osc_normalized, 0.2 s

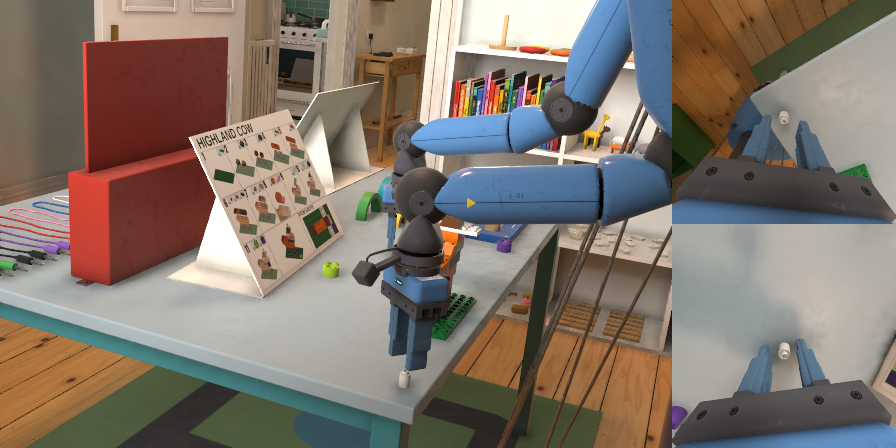R 491 -252 22, 0 1 -100, 93 37 0, 36. L 266 272 50, 0 0 -100, 79 -61 0, 36. Base. Camera -66 1207 520, 42 -86 -29, -89 -46 7

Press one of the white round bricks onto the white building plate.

[-0.001, 0.000, -0.007, 0.000, 0.000, 0.000, 0.24, 0.000, 0.000, 0.000, 0.000, 0.000, 0.000, 0.24, 0.000, 0.000, 0.000]
